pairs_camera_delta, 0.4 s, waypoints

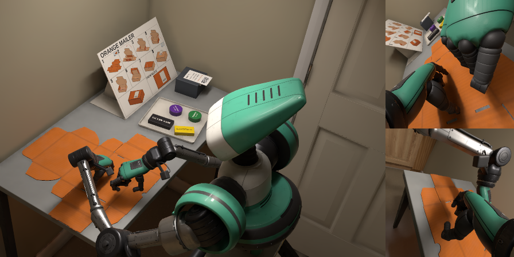R -234 220 1761, -27 76 59, -94 -6 -34, 27, tips 16 18 106, 16 76 108, 6 44 74, -10 40 66, -21 39 59. L -324 188 1828, -12 75 65, -47 53 -71, 65, tips 9 8 123, 13 -99 125, 6 -44 73, -10 -41 65, -21 -40 58. Base. Camera 2158, 12 -76 -64

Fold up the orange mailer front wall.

R: position x=+26 y=+32 z=+5 rotation rx=+0.0 ry=+0.1 rz=-0.2 thumb thumb_x=+0 thumb_y=+0 thumb_z=+0 index index_x=+0 index_y=+0 index_z=+0 middle middle_x=+0 middle_y=+0 middle_z=+0 ring ring_x=+0 ring_y=+0 ring_z=+0 little little_x=+0 little_y=+0 little_z=+1 | L: position x=+0 y=+15 z=+9 rotation rx=-0.3 ry=+0.8 rz=-0.8 grip=-15 thumb thumb_x=+6 thumb_y=-5 thumb_z=+2 index index_x=+2 index_y=+2 index_z=+1 middle middle_x=+0 middle_y=+0 middle_z=+0 ring ring_x=+0 ring_y=+0 ring_z=+0 little little_x=+0 little_y=+0 little_z=-1 | base forward=+0 left=+0 turn_left=+0.0
